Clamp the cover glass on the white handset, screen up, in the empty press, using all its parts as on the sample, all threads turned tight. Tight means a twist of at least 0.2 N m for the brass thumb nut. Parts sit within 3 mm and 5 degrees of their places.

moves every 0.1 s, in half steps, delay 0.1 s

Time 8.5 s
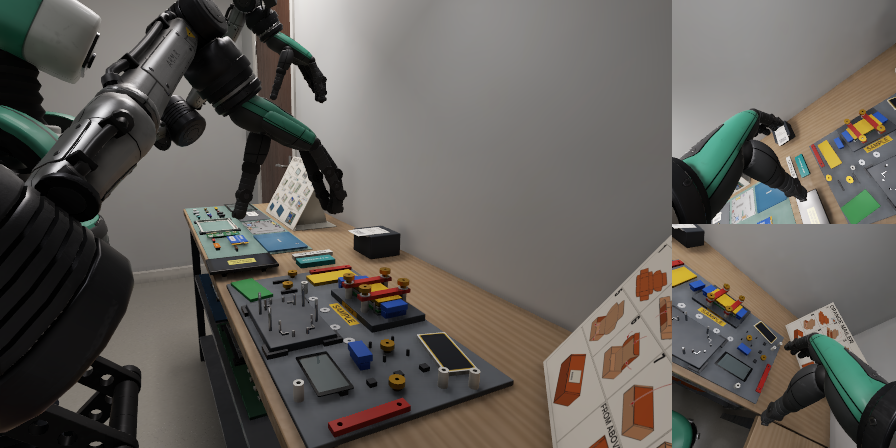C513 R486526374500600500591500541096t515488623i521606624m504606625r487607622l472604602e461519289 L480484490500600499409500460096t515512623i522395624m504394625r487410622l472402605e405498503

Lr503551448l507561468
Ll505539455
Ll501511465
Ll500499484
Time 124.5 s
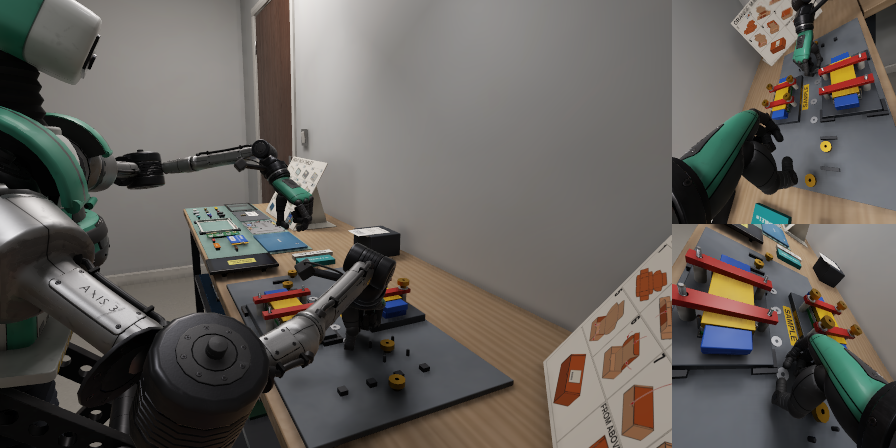C513 R508601420490599501510500600007t518530607i518561608m506544567r490541559l478540554e473554321 L475566494501600498419502558015t518474607i517433608m506456574r490460566l479461559e373530517

R495468503
R487458510
R471450522e510482506
R456448535
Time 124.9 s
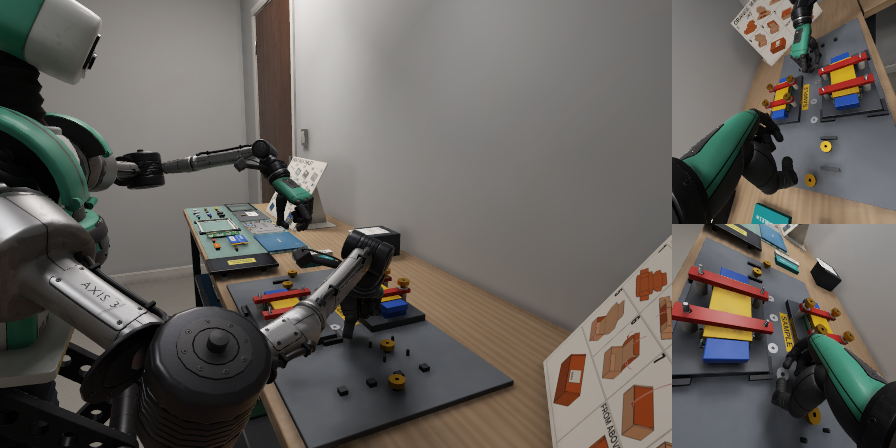C513 R506594421490599502510499599007t518530607i518561608m506544566r490541559l478540554e474551321 L475566494501600498419502558015t518474607i517433608m506456574r490460566l479461559e373530517

R446446543
R445454544
R456476535
R469496525
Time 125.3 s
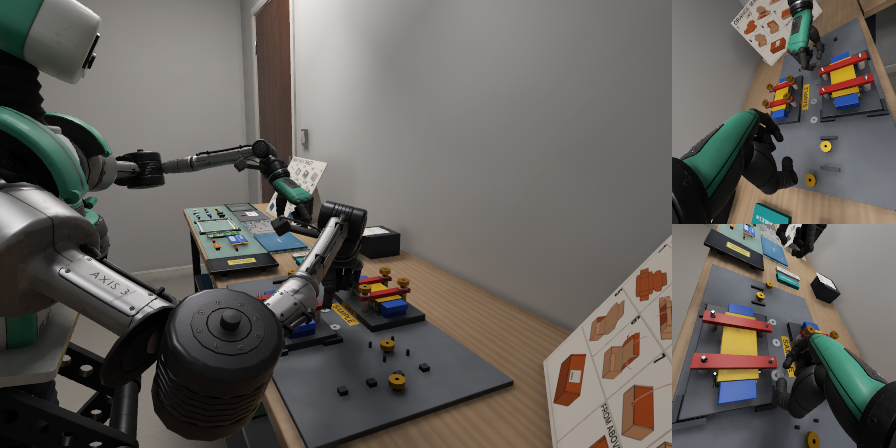C513 R495583430490600502510499599007t518530607i518561608m506544566r490541559l478540554e476550326 L475566494501600498419502558015t518474607i517433608m506456574r490460566l479461559e373530517

R482504513
hold
hold
hold
